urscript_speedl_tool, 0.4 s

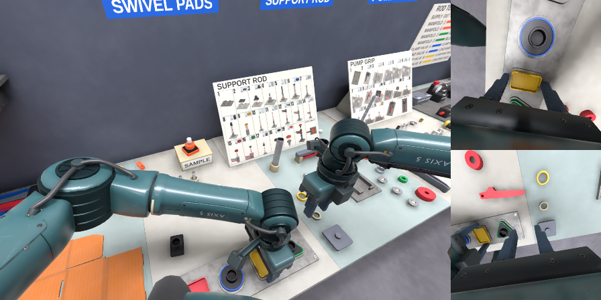R 220 429 285, 0 100 -1, 91 0 41, 35. L 87 512 198, 0 100 0, -40 0 92, 68. Base. Camera 536, 0 65 76, 100 0 0

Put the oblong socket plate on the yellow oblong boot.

speedl(in_tool([0.000, 0.000, 0.000, 0.00, 0.00, 0.00]), a=5) # right
rq_move(173) # right
speedl(in_tool([0.052, 0.037, -0.072, 0.00, 0.00, 0.20]), a=5) # left
rq_move(96) # left
set_base([0.000, 0.000, 0.000])
